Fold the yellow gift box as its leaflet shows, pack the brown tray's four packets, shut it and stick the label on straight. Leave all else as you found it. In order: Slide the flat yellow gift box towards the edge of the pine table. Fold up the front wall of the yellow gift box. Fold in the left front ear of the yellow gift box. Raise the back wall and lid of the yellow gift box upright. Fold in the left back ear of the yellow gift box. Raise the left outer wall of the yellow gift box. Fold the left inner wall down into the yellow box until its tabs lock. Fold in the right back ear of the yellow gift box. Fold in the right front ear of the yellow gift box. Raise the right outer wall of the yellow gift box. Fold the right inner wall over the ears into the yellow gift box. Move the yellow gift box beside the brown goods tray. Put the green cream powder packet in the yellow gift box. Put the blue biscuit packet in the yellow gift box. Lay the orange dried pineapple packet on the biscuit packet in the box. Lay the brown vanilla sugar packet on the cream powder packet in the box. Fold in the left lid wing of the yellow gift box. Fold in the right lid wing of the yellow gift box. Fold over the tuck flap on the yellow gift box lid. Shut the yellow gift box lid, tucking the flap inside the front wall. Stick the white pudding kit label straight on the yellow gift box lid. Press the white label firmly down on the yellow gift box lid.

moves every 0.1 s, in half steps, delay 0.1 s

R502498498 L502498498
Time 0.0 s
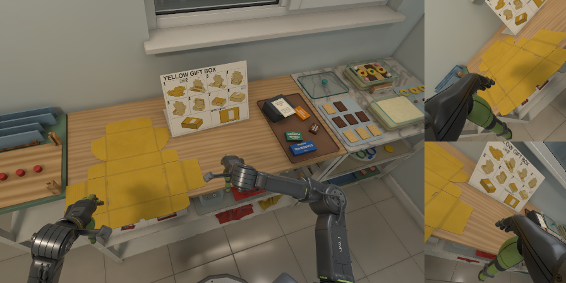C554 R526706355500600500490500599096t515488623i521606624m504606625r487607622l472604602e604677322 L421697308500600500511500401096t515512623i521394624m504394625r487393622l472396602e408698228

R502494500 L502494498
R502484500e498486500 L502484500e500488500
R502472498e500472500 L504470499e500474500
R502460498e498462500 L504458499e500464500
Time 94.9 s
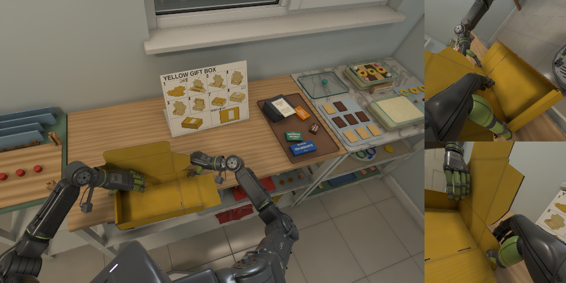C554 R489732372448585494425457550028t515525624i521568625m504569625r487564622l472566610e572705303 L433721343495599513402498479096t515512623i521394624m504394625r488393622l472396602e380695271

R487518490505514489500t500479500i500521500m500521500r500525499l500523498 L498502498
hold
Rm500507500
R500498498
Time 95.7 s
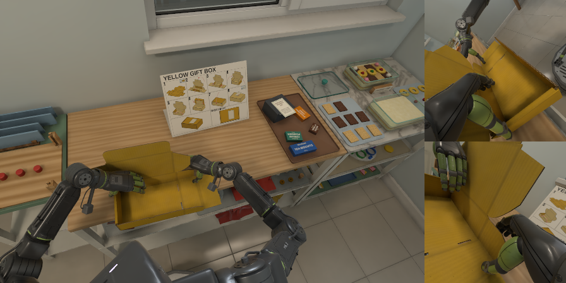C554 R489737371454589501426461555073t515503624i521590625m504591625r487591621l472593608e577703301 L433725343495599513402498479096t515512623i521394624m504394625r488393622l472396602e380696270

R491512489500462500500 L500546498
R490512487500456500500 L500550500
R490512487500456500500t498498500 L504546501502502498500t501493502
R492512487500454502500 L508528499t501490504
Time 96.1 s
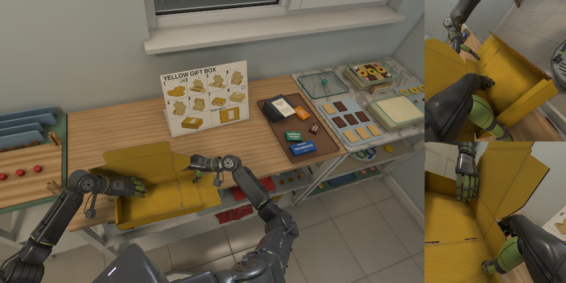C554 R488737369457590490414463534072t516504624i521590625m504591625r487591621l472593608e572703306 L431734342495599513402498479096t514521619i521394624m504394625r488393622l472396602e381699268

R492512485499454504500t498499500 L510520499t501485506
R494512483498454502500i501500500 L510526501t501485505
R493506481500460502500t497499500i502500500 L510534499t501485505
R491494481500476502500t495499500 L510538497t501486504
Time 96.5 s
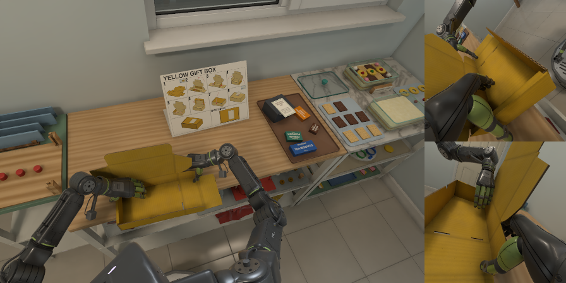C554 R487737367462589476407463506073t519502624i517591625m504591625r487591621l472593608e563701314 L431736343495599514402498479096t515515622i521394624m504394625r488393622l472396602e382700267

R487488479491500505500t494500500 L508540497l500501501
R479494464467536512500t496501500i504500501
R473502449448562517500 Lt500498500l499500500
R470504441440570520500t499501500i504500500e557538414 Lt499501500
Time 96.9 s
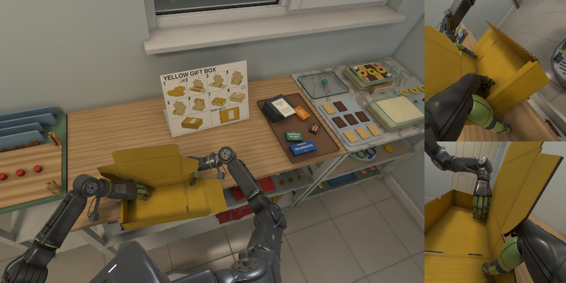C554 R483736361453583468412460525074t513502624i520591625m504591625r487591621l472593608e563703312 L433741342496599514402499481095t516504625i521394624m505394625r488393622l473396602e383702266

R488498455440572520500t502501500i504500500e564520417 L500510498t500503500m499500501
R539486487438574520500e574496422 Lt500503499l497500500
R583478505440572522500t502500500i502498500e589470424 Lt501502500l496500500
R604480491444570519500i499499500e601446420 Ll496500500
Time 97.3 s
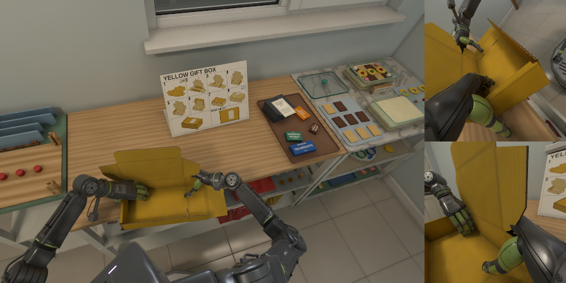C554 R486733356425558470448474581073t514503624i524591626m504591625r487591621l472593608e578707294 L432741342497599514402500481096t514510624i521394624m504391625r488393622l474397603e383702266

R596488461454562516500t501500500i498500500e598428417 Lt501501500m500503501l496498499
R572494430469546512500i498500500e582424421 Ll496498499
R537498416483528506500i498497500e559432440 Lt501501500m499503501l496497499
R486502423492512503500i498496500e533448488 Lt501501500
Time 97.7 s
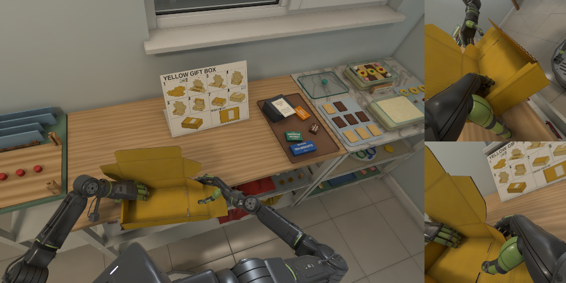C554 R504731347410543490488498599074t515503624i522594625m504591625r487591621l472593608e598693277 L433741342498599514402500481096t515511623i521394624m504392625r488393622l473397603e383702266

R449502450498500502500i499495501 Lm500504501l496497498
R446504501500496500500 Ll496498499
R455502540500494498500 Lm500505501
R457500556500494498500
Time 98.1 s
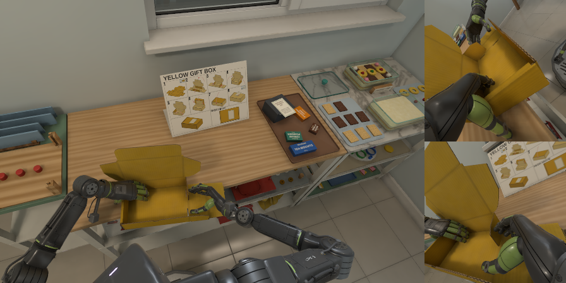C554 R495731341410542490489500599072t515503624i520589626m504591626r487591621l472593608e601685282 L433741342498599514402500481096t516512623i521394624m503392625r488393622l471395602e383703266

R450502551500492500500 Lm501506501
R435500531500486500500i501502499 Lt499500500l499500500
R422498508500480498500
R419496494502482498500i501503499 Lt499500500m503505502l501500500
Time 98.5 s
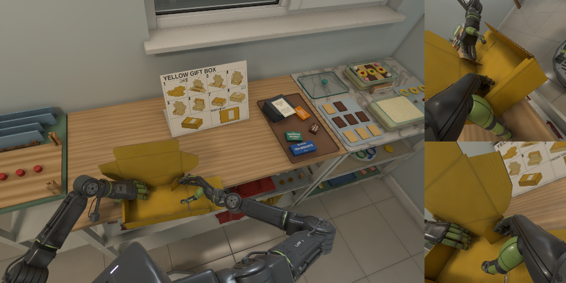C554 R483732349411542482481500598071t515503624i521588626m504590625r487591621l472593608e593686297 L433741343497599515402500480096t516512623i521394624m502394625r488393622l469395602e383703266

R422498486500484500500i500502500 Ll502501500
R425498480500488500500m500501500 L497508494497500504500i501501500m504504501l502501500
R439498478 Lm504504501
R500498500502500500500m500502499 Li500499500m504504501
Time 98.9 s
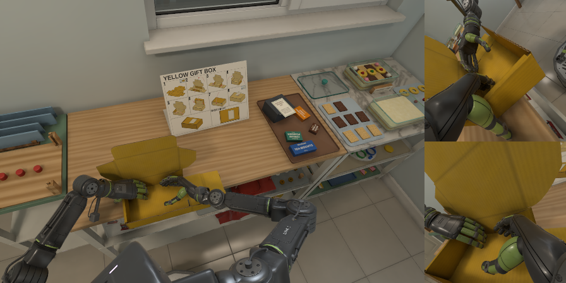C554 R466732346413542473470500596072t515503624i521591625m504590626r487591621l472593608e583685311 L433741343497599515402501479096t515512623i521395624m503395625r488393622l471396602e383703266

R561498522500506500500 Li500499500m504503501
R593498530500510500500
R592498524500512502500m501501500
R582500513499512506500
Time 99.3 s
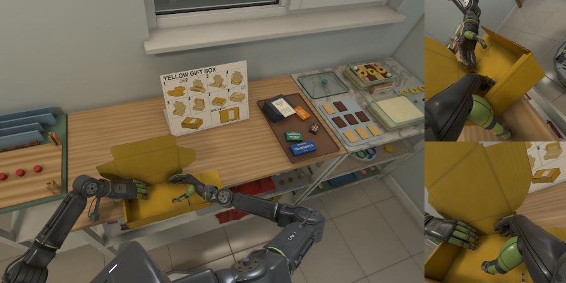C554 R479732350412542478476500597073t515503624i521591625m504591625r487591621l472593608e588686305 L433741343497599515402501479096t515512623i521394624m503395625r488393622l472396602e383703266

R569500501499514510500 Lm504502501
R562500494500516512500m500499500e519536413 Lm503502502
R563498490498518512500e513532412
R579500488498520516500e506538392
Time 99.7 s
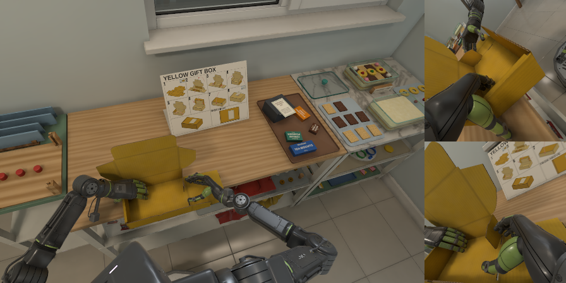C554 R494732351407535488487499599073t515503624i521591625m505591625r487591621l472593608e594694285 L433741343497599515402501479096t515512623i521394624m504395625r488393622l472396602e383703266

R591502488498524518500e497538383 Lm503502501
R565500491500518512500e494524420 Lm503501501
Re494510469
R500498500
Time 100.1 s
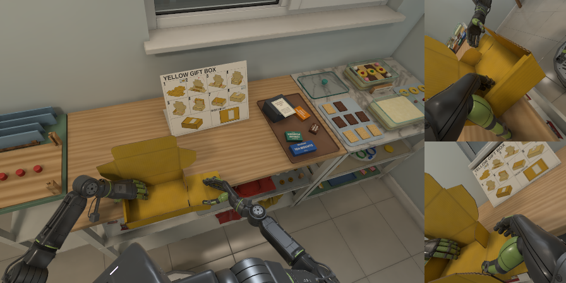C554 R510732349403526501501500600072t515503624i521591625m505591625r487591621l472593608e595701264 L433741343497599515402501479096t515512623i521394624m504395626r488393622l472396602e383703266

Rt500499500
L499510494m502501500
hold
R506498503500498498500
R526494513501496492500 L499512496m502500501
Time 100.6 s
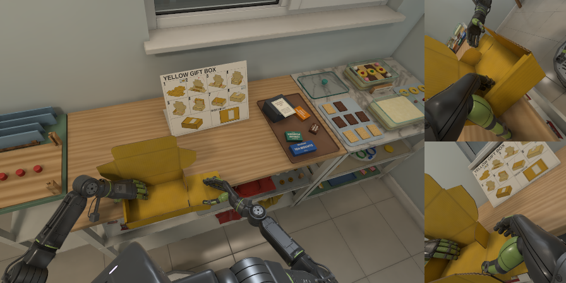C554 R509732349403526501501500600073t515503624i521591625m505591625r487591621l472593608e594701264 L433741343497599515402501479096t515512623i521394624m505394625r488393622l472396602e383702266

R543488521500494486500 L499494496
R548488524500492484500 L501452490
R542490513500492484500 L503410490m501500500
R527494478500496488500 L500390488m498500499
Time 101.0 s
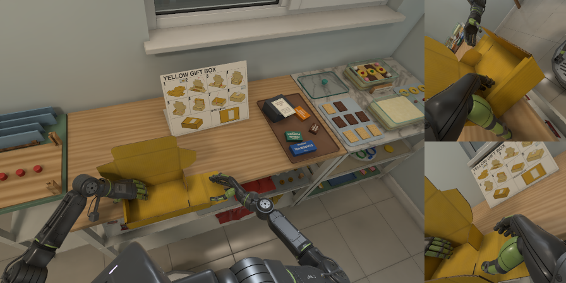C554 R518731353406534496496500600073t515503624i521591625m505591625r487591621l472593608e599694268 L433737342496599514402499479096t515512623i521394624m506394626r488393622l472396602e382701267

R510498450501498492500 L511406491
R495500444501498494500 L538450499
R480500454501498496500 L562490510m499499500
R462502469500496498500 L565508516500502500500
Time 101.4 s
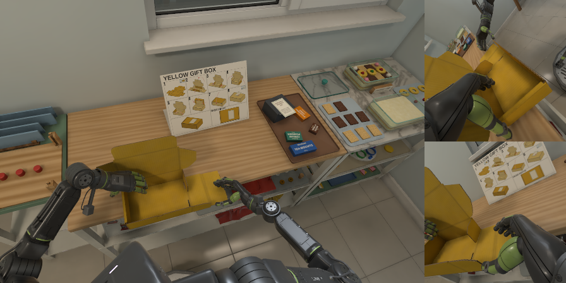C554 R521731346409541494494500600073t515503624i521591625m505591625r487591621l472593608e603688264 L437719341496599514402499479096t515512623i521394624m505394625r488393622l472396602e381695272

R455502482500494498500e503492524 L550522514500502500500
R473498491e503494520 L527546507
Re501498506 L510564501
R497498496 L502570498
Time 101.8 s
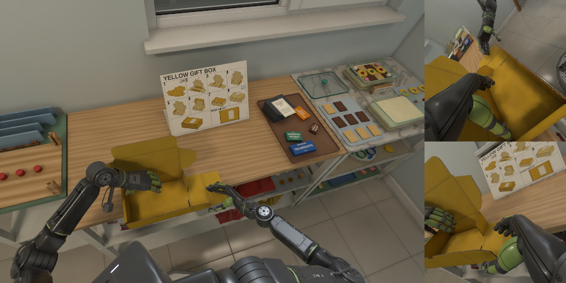C554 R514731342410543492491500600073t515503624i521591625m505591625r487591621l472593608e604686266 L448725344496599513402498480096t515512623i521394624m504393625r488393622l472396602e388698276

L502562498
L502544498
L500524498
L498518498
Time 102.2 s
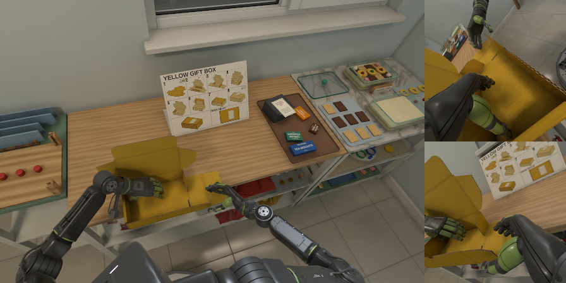C554 R514731341410543492491500600073t515503624i521591625m505591625r487591621l472593608e603686266 L449738344496599513402498480096t515512623i521394624m504393625r488393622l472396602e390703273

L498514500
L497506506
L493506511
L494506513
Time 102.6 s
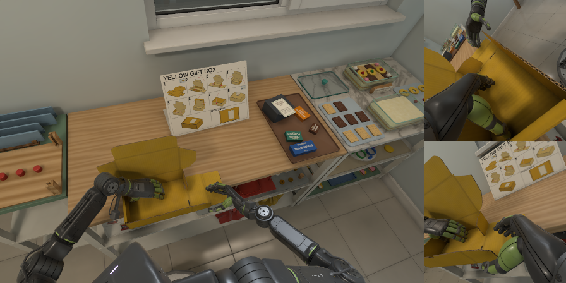C554 R514731341410543492491500600073t515503624i521591625m505591625r487591621l472593608e603686266 L449741345496599514402499481096t515512623i521394624m505393625r488393622l472396602e391703272

L494506513m499501501
L493512507
L494514501
Lm498502501
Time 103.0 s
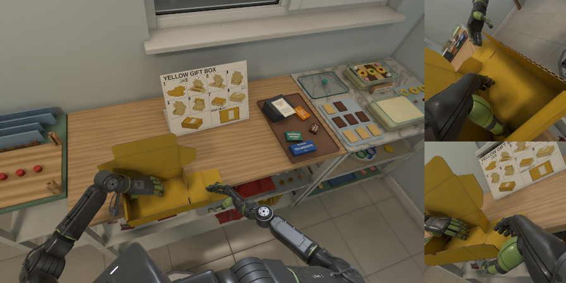C554 R514731341410542492491500600073t515503624i521591625m505591625r487591621l472593608e603686266 L448741347497599514402500481096t515512623i521394624m505392625r488393622l472396602e392703274

L496514501i499501500
Lm498503502
Lm498503502
Lm498503502
hold
R496500503 Lm498503502
R495500505 Lt501499500i501499500
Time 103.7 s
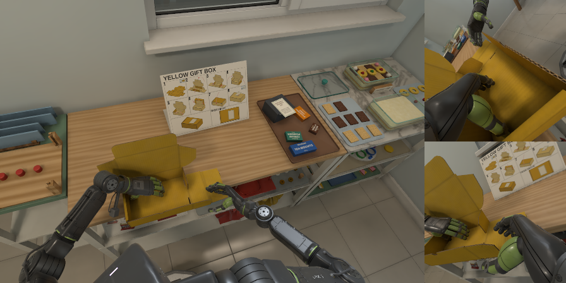C554 R514731341410542492491500600073t515503624i521591625m505591625r487591621l472593608e603686266 L448741347498599514402501481096t515513623i521395624m505393625r488393622l472396602e392703273

hold
hold
hold
Lm497504501
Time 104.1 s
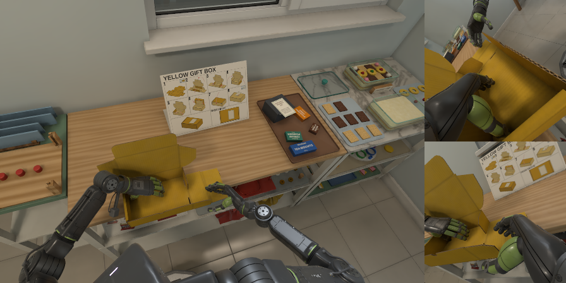C554 R514731342410542492491500600073t515503624i521591625m505591625r487591621l472593608e603687267 L448741347499599515402501481096t515512623i521394624m504393625r488393622l472396602e392703273

hold
hold
Lm497504502
hold
hold
Lt500499500
Lt500498500
hold
Lt500498500
Lt501497500
Lt501497501
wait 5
Lt501499500m497505502
hold
hold
Lm498505502
hold
hold
hold
Lt500498501
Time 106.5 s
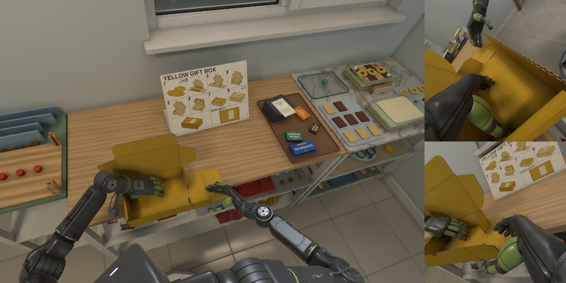C554 R514731341410542492491500600073t515503624i521591625m505591625r487591621l472593608e603687267 L449741347499599515402501481096t516509623i521394624m504394626r488393622l472396602e392703273

hold
hold
Lt500499500
hold
Lm498504501
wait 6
R495500507
R482500529500496500500 Lt501499500
R467502553500494500500
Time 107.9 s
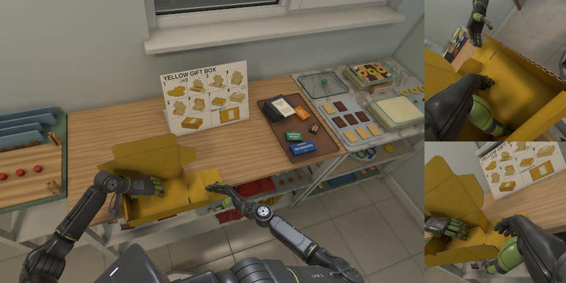C554 R513731342410542492491500600073t515503624i521591625m505591625r487591621l472593608e603687267 L449741347498599514402501481096t515509623i521394624m504393625r488393622l472396602e392703274

R456500562500492500500 Lm498505502
R450500553500490500500
R437500530500486498500t500501500
R422498508500480498500
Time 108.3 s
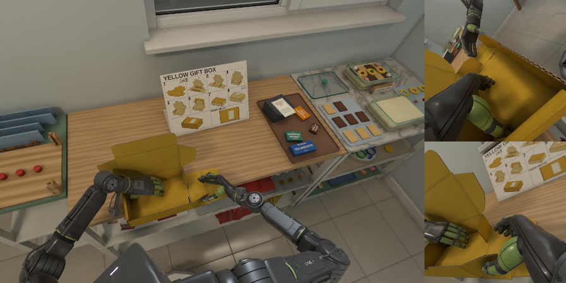C554 R505732353410542486484500599075t515501624i521591625m505591625r487591621l472593608e598690282 L448741347498599514402501481096t516509623i521394624m503394625r488393622l472396602e392703274

R419498494500482500500t501503500e469508556
R420498486500486500500
R423498480500492500500t503502500
R439498480500496500500 Lt500499500
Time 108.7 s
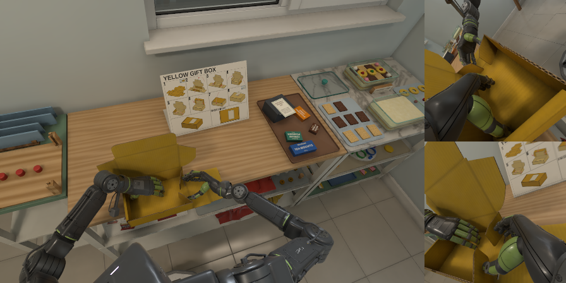C554 R488732352413542473471500596072t514504624i521591625m505591625r487591621l472593608e591692294 L449741347498599515402501481096t516509623i521394624m503394625r488393622l472396602e392703274

R500500500500502500500
R564500524500508500500t501499500 Lm499505501
R597500532500512500500t501498501
R601498529501514504500t500498501
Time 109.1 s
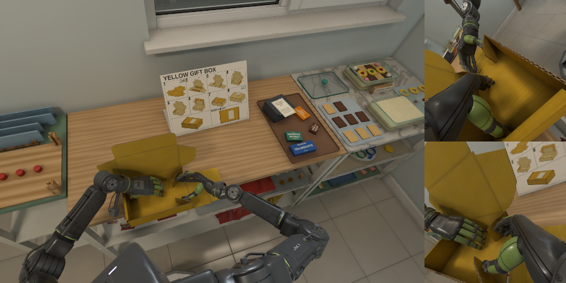C554 R487732353413542474471500596071t516505624i521591625m505591625r487591621l472593608e591693294 L448741347498599514402501481096t516509623i521394624m503393625r488393622l472396602e392703274

R601500513500518512500t499499500
R602502497498524518500
R607502488497528521500e504536391 Lm499504502
R605502488496528519500e488540395
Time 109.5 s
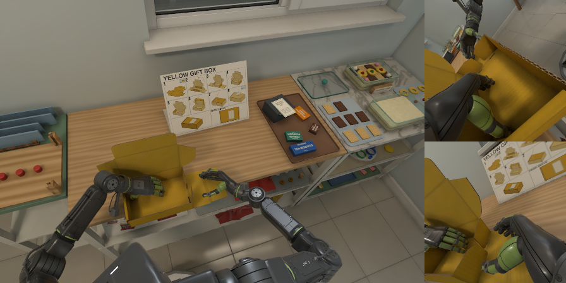C554 R510732356407535487485499599073t516503625i521591625m505591625r487591621l472593608e596696278 L449741347498599514402501481096t516509623i521394624m504394625r488393622l472396602e392703274

R569504491498518512500
R524502497 Lm500505502
hold
hold
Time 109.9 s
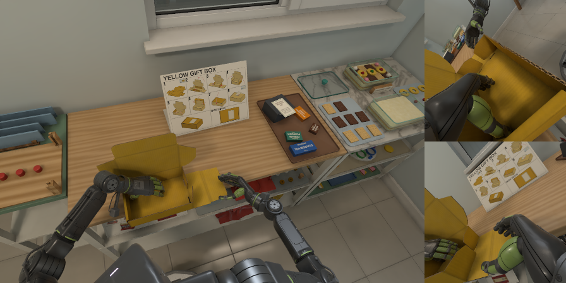C554 R526732355403526499499500600073t515503624i521591625m505591625r487591621l472593608e595701263 L448741347498599515402501481096t516509623i521394624m503393625r488393622l472396602e392703273

hold
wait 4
Lt499499501
hold
Lt499499500
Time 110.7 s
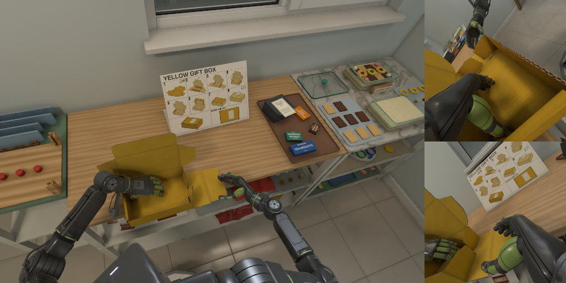C554 R525732355403526499499500600073t515503624i521591625m505591625r487591621l472593608e594701263 L448741347498599515402501481096t516509623i521394624m504394625r488393622l472396602e392703273

hold
hold
Lt500498501
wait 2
Lt500499500
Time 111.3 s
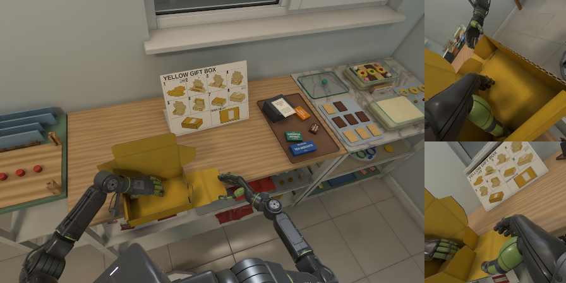C554 R525732355403526499499500600073t515503624i521591625m505591625r487591621l472593608e594701263 L448741347498599515402501481096t515508623i521394624m504394625r488393622l472396602e392703273

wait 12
Lt501499500
Lm500504501
hold
hold
Lm500505501
hold
hold
hold
Lm500505502
Li499501500
hold
Lt500498501
R500500498 L494514497
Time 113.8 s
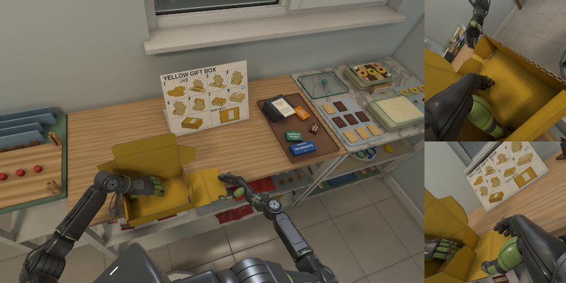C554 R525732355403526499499500600073t515503624i521591625m505591625r487591621l472593608e594701263 L448741347498599515402501481096t516509623i521395624m504393625r488393622l472396602e392703274

R504506471501506506500 L494496497m499505502
R512512436502514514500 L496472499
R517514415502520516500e454534377 L522454499499502492500t500503500
R517514411502520516500e440530377 L556450497501508478500t500505499m500498499
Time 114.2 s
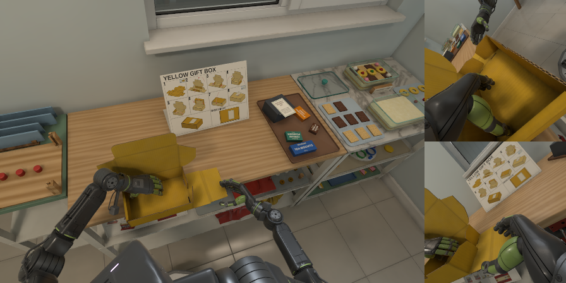C554 R527734346402520506506500600073t515503624i521591625m505591625r487591621l472593608e592704253 L448737348497599513402500481096t515507624i521395624m503398627r488393622l472396602e392702274

R509520416502518518500 L572456497500510470500m501496498
R501526427502516518500 L575458500500510468500
R479542448502514516500 L573462501500510468500
R456558469502512512500 L573462503500510470500m500499500
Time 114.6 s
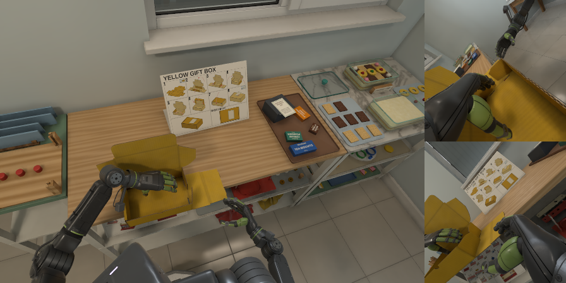C554 R529739330402508520520500598073t515503624i521591625m505591625r487591621l472593608e577710229 L465728347521597513403522488096t516512623i521395624m504394625r488393622l472396602e398703277

R440556490501510510500e429540493 L574478512499506480500
R436546502501508508500e444534507 L576496522
R436528522e459530524 L561528520
R437508543e473528538 L540554513
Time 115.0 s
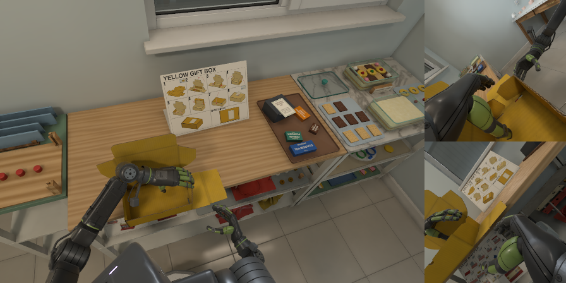C554 R516750329404500527527500596073t515503624i521591625m505591625r487591621l472593608e561718226 L482725351533594511406534491096t516512623i521395624m504394625r488393622l472396602e408704282

R456498534500500500500e486518530 L519554506
R481498513e498506512 L504534501
L498522498
L497520496502500500500
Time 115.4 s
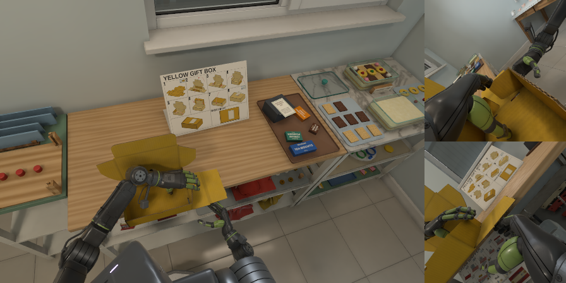C554 R508750335404500527527500596073t515503624i521591625m505591625r487591621l472593608e557722231 L486735352532594511406533491096t516512623i521395624m504394625r488393622l472396602e414705282

L500512498
L498510498
hold
hold
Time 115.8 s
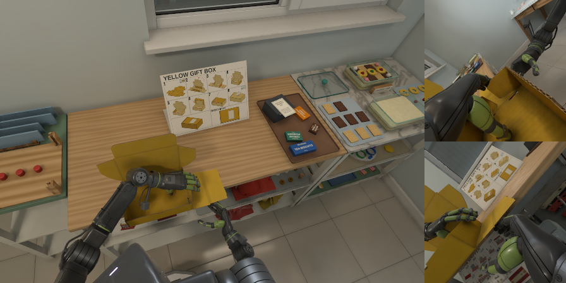C554 R509750334404500527527500596073t515503624i521591625m505591625r487591621l472593608e557722231 L486736352532594512406533491096t515513622i521395624m504394625r488393622l472396602e415706282

hold
R498498500
Lt500499500
L494510499499500496500t500485503i500512502m500509500r500508500l501506504
L490510499499500492500t500483502i500517501m500513500r500512500l501509505
L488510498501500490500t500488502m500512500r500511500
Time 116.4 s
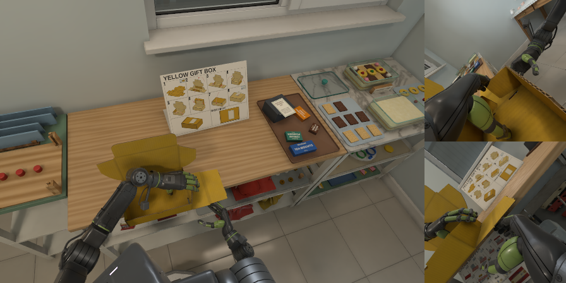C554 R509750334404500527527500596073t515503624i521591625m505591625r487591621l472593608e557722231 L486736352532594512406533491094t515510623i520402625m504399625r488399622l472398604e414706282

L490510497501502490500t500491501i501505500m500505500r500510500l500508504
L492510497501502490500t501492500m500505500r500505500
L494510497501500490500m500504500r500503500
L494512497501500490500t501487501i500506500
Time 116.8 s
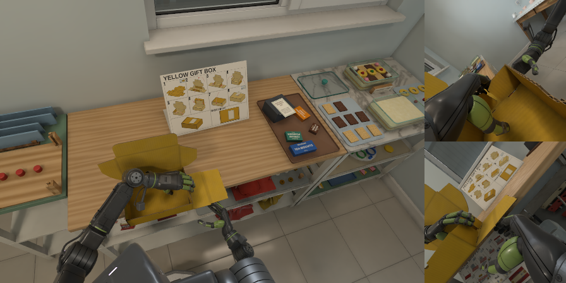C554 R508750334404500527527500596073t515503624i521591625m505591625r487591621l472593608e557722231 L484736352536592513408537492075t514500624i521411625m504409625r488410622l472408608e413707280

L492510497500502488500t502473500i499514500m500507500
L490510497500502488500t502469498i499519499m500509500r500508500l500503501
L492506499501500490500t501486499i500510500m500505500
L490500499501500490500t499519500i501487500m500496500r500499500l500502501
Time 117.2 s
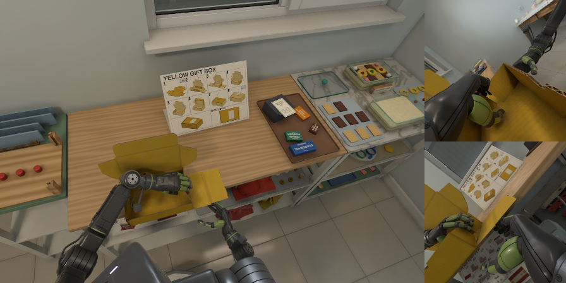C554 R509750335404500527527500596073t515503624i521591625m505591625r487591621l472593608e557722231 L482738352542590513410543493035t516472623i520427625m504418625r488415622l472410609e413709278

L490500497501500492500i501480500m500493500r500494500
L492498497501500494500l500499500
Lt500515500i500497500
Lt501515500
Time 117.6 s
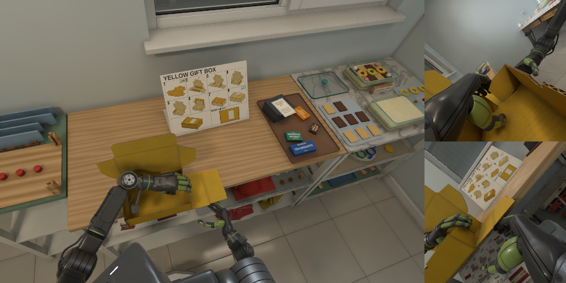C554 R509750334404500527527500596073t515503624i521591625m505591625r487591621l472593608e557722231 L482737351547587514413548493060t515485624i521409625m504411625r488411622l472410609e413710277

L498500500500500500500t501517500i500503500l500499500
Lt501518500
Lt501517499
Lt501516499l500499500
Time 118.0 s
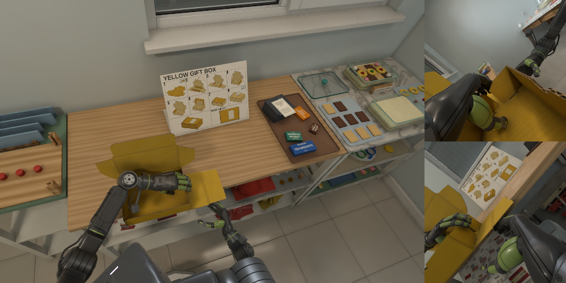C554 R509750334404500527527500596073t515503624i521591625m505591625r487591621l472593608e557722231 L482736352547587514413549493065t515492625i521412625m504411625r488411622l473410609e413710277

hold
Lt501514498
Lt501514498
L492512499t501514498
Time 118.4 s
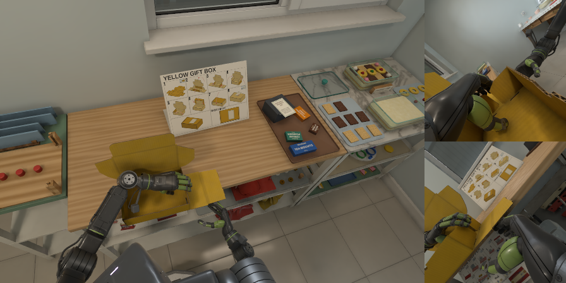C554 R509750334404500527527500596073t515503624i521591625m505591625r487591621l472593608e557722231 L482736352547587514413548493068t515494624i521412625m504411625r488411622l473410609e413709277

L490518497498500500500t501514498
L487522496
L487522496
Lt502517498
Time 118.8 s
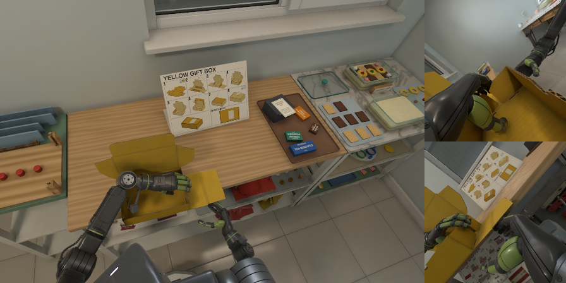C554 R509750334404500527527500596073t515503624i521591625m505591625r487591621l472593608e557722231 L481736351547587514413549493065t514491624i521411625m504411625r488411622l473410609e412710277

hold
Lt503518498
Lt503517498i499500500
Lt504516498i499500501
R494496497500502500500 Ll499499500
R483486492502506500500 Lt505515498
R477478491 Ll499499500
